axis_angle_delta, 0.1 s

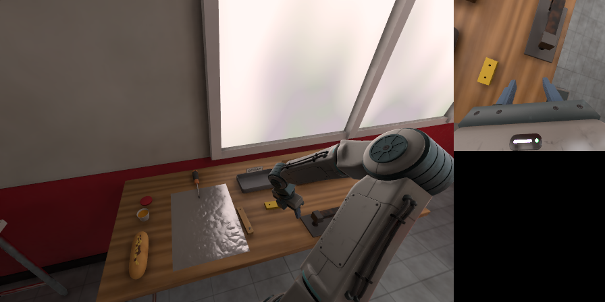R 416 -274 115, -3 -36 -93, -93 -32 16, 55. Base. Camera 8 125 768, 78 -24 -57, -29 -96 0

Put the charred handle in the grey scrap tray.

position: -1.0 -6.2 1.2; rotation: -0.58 -0.33 -0.75 15.1
base: 0.0 0.0 0.0
